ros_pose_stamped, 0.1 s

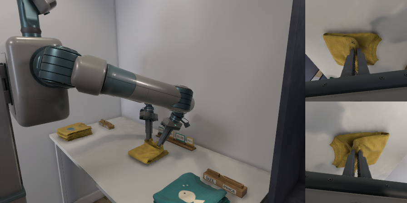R 633 -72 75, -33 35 -88, -94 -1 35, 8. L 639 39 74, -33 -36 -87, 94 0 -35, 8. Base. Camera -114 -859 582, 64 73 -22, 75 -66 -2
right_pose: {position: {x: 0.6329, y: -0.0722, z: 0.0752}, orientation: {x: -0.664, y: 0.704, z: 0.249, w: 0.001}}
right_gripper: {position: 0.0080}
left_pose: {position: {x: 0.6388, y: 0.0388, z: 0.0738}, orientation: {x: 0.663, y: 0.705, z: -0.252, w: 0.002}}
left_gripper: {position: 0.0076}
base: {forward: 0.0000, left: 0.0000, turn_left: 0.000}

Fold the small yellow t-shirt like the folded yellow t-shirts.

right_pose: {position: {x: 0.6380, y: -0.0722, z: 0.0491}, orientation: {x: -0.659, y: 0.708, z: 0.254, w: -0.004}}
right_gripper: {position: 0.0062}
left_pose: {position: {x: 0.6447, y: 0.0388, z: 0.0476}, orientation: {x: 0.660, y: 0.705, z: -0.258, w: -0.005}}
left_gripper: {position: 0.0070}
base: {forward: 0.0000, left: 0.0001, turn_left: 0.000}
